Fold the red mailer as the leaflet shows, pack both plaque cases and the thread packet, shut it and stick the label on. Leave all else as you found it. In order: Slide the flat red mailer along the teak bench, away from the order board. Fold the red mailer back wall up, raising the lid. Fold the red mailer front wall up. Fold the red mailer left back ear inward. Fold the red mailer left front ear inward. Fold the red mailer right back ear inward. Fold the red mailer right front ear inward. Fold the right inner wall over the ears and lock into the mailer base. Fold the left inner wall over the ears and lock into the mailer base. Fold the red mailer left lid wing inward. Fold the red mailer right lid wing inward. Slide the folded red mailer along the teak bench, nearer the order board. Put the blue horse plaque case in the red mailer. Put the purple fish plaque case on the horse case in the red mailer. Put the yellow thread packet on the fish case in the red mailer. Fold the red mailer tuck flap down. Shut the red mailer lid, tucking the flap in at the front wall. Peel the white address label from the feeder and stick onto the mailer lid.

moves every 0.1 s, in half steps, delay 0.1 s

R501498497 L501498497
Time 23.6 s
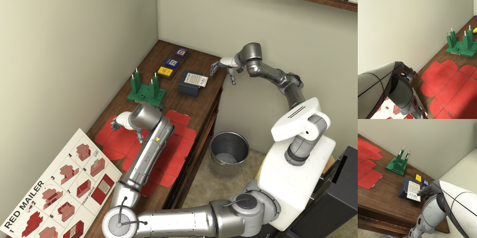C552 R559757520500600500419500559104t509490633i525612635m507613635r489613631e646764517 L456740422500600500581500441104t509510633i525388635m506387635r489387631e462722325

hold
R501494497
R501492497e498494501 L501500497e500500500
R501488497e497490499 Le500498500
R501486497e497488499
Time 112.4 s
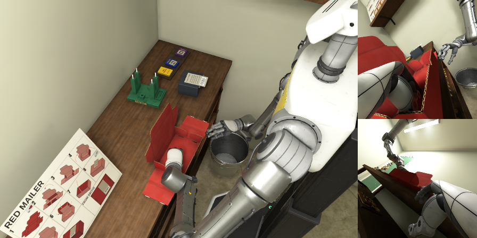C552 R548817473415546475460412474065t512510634i526591636m507591635r489543571e638740495 L504794422500594534499534406000t522452587i518447635m506453580r489457571e510720304

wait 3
R501500502
hold
hold
R499474504
R500448506e539466543
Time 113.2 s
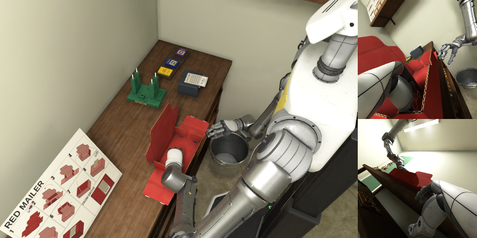C552 R548817473415546475460412474065t512510634i526591636m507591635r489543571e638740495 L504794422500594534499534406000t522452587i518447635m506453580r489457571e510720304

R500438511503496497500
R495436515507490495500
R490436519513480489500m500501500
R486434520517472483500
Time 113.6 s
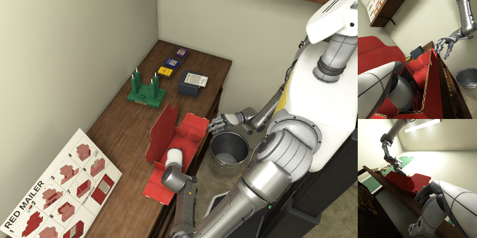C552 R548805475417549474458414470064t512510634i526591636m507590635r489543571e646731506 L504794422500594534499534406000t522452587i518447635m506453580r489457571e510720304

R479434514520472480500m500503500
R474436505523474481500m499503500
R470436498525474481500
R466438495527476480500
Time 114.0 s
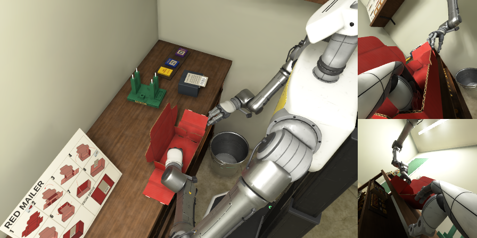C552 R544791477431565468455427449065t512510634i526591636m507591635r489543571e647716523 L504794422500594534499534406000t523452587i518447635m506453580r489457571e510720304

R462442490529476481500
R462444482532476482500
R458448477534476482500 Li498486503
R456452473536478483500
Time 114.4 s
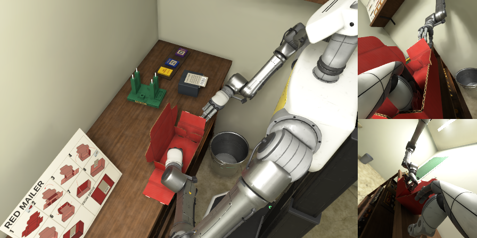C552 R537779474446580474457448427065t512510634i526591636m506592635r489543571e638702535 L504794423500594534499534406000t523452587i518447635m506453580r489457571e510720304

R455456469539480484500
R458460464539482484500m501501500
R463474460523488488500
R469490456505494490500
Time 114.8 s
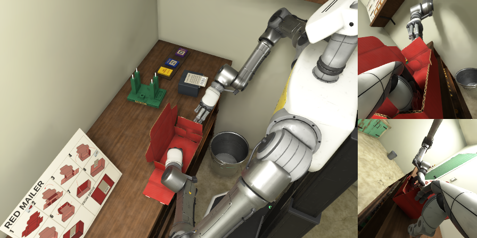C552 R529770468459591493464477410065t512510634i526591636m507592635r489543571e616690543 L504794423500594534499534406000t523452587i518447635m506453580r489457571e510720304

R474502452495498487500
R477512453492500484500
R476522457490500484500
R477530466488498485500
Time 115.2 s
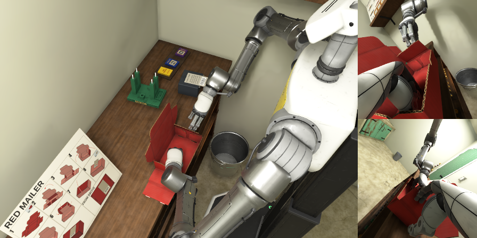C552 R524770459467594493464480409064t512510634i526590636m507592635r489543571e601689542 L504794423500594534499534406000t523452587i518447635m506453580r489457571e510720304

R486520478i500505500m499499500
Ri500506500
Rm500499500
Ri500504500
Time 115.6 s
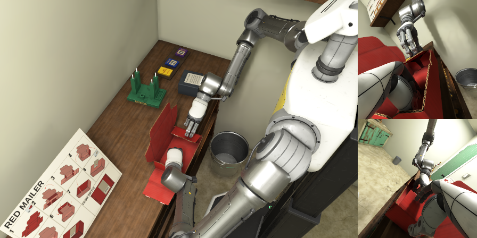C552 R520774453475596487463478410065t512510634i525590635m507592635r489543571e592690539 L504794423501594534499534406000t523452587i518447635m506453580r489457571e510720304

R499502503
Ri501503500
hold
hold
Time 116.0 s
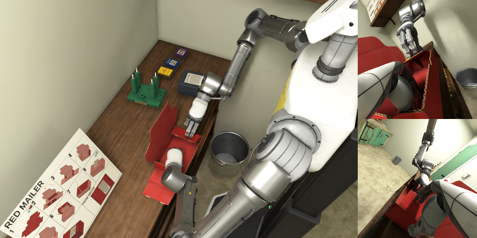C552 R520774453475596486463478410066t512510634i526593636m507592635r489543571e592690539 L504794422501594534499534406000t523452587i518446635m506453580r489457571e510720304

R498510494499500496500t501504500i500497500m500496500
R493526487496500495500t501505500i500496500m500495500
R492534484494500496500i500495500m500495500
R494532489t501504500i500495500m500495500
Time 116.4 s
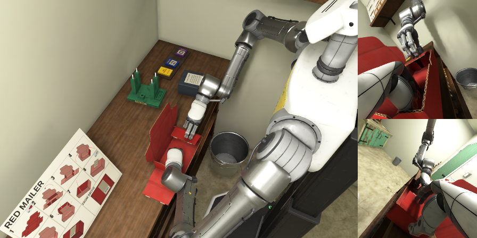C552 R520777452477596485463477410060t512513634i526590635m507589635r489543571e590692538 L504794422500594534499534406000t523452587i518446635m506453580r489457571e510720304

R497528492498500501500t501504500i500495500m500495500
R499528496i500495500m500495500
R500528500t501504500i500495500m500495500
R501526502506500498500t501504500i500501500m500501500
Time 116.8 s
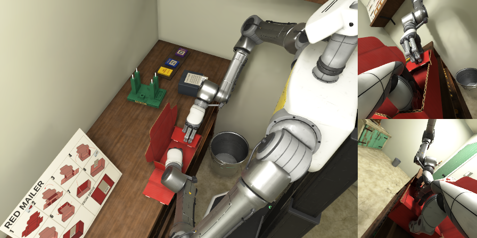C552 R519783449477596482463475411049t513518634i525583635m507582635r489543571e589696535 L504794422500594534499534406000t523452587i518446635m506453580r489457571e510720304

R501524504509502495500i500502500m500502500
R501518504507502491500t499500500i500499500m500499500
R501514504507502491500t500506499i500494499m500495499r500501499
R500512506507502491500t500505499r500501498
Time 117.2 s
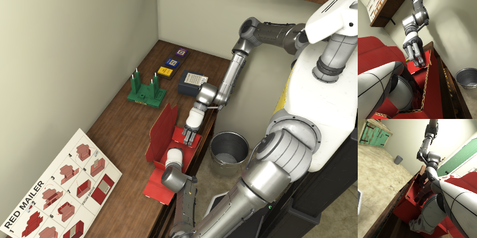C552 R519788450481597487461481410046t514520634i525583635m507582635r489543571e587698534 L504794422501594534499534406000t523452587i518446635m506453580r489457571e510720304

R503512508508500493500t500506500m500496500r500500497
R503510508508500493500t500504500i500497500m500497500r500500498
R503508508508502493500t500503500i500497501m500497500
R503506508506502494500t500503499i500496500m500496499r500500499
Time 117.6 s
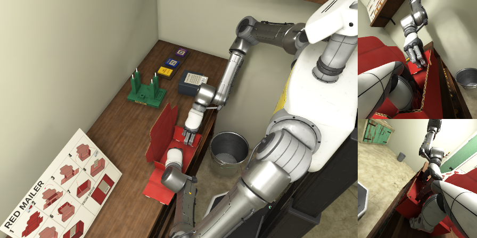C552 R519790451486599493460488409036t515526634i526578635m507578635r489544568e583696533 L504794422501594534499534406000t523452587i518446635m506453580r489457571e510720304

R503506508504500494500t500503499m500496500
R502504506504500494500t500503500i500496500
R502502506504502494500t500502500
R502502506504502494500t500503500i500496500m500497500
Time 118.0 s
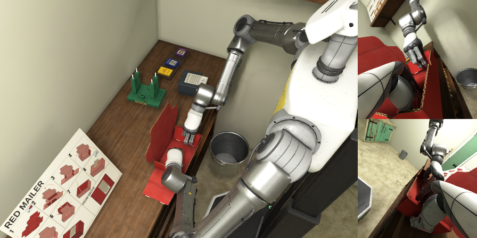C552 R520790451490599497459493409031t515529633i526576635m507575635r489544567e580694533 L504794422501594535499535406000t523452587i518446635m506453580r489457571e510720304

R501500504504500494500t500503499i499496499m500496499 Li498488502
R501500502506500494500t500503499i499496499m500496499
R500498500t500503499m500496499e490498495
R500498500503500497500t500503500i500497500e497502497 Li498490502
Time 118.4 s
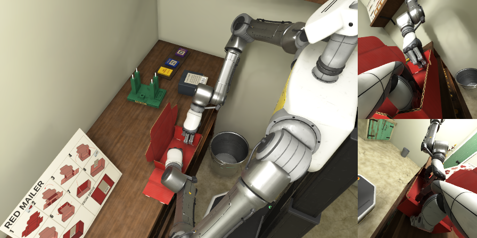C552 R520790452494600502458499409028t515530633i525574635m507574635r489544567e577692532 L504794423501594534499534406000t523452587i518445635m506453580r489457571e510720304

Rt500505499m499496499e496498499
R501498502t500506499i500496499
Rt500508498i500495499m500495499r500501499
R501496502t500509498m500495499
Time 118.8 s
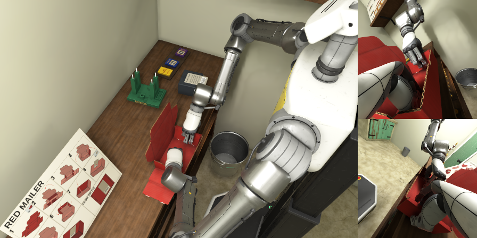C552 R520790452495600502458500409025t515531633i525572635m506572635r489544567e576692532 L504794423501594535499535406000t523452587i518445635m506453580r489457571e510720304

Rt500510498i500495500m500495499
R500496500t500512497i499495499m500495498r500500499
Rt500513497i499494499m500494499 Li498490502
Rt500515496i499494498m500494498r500500499
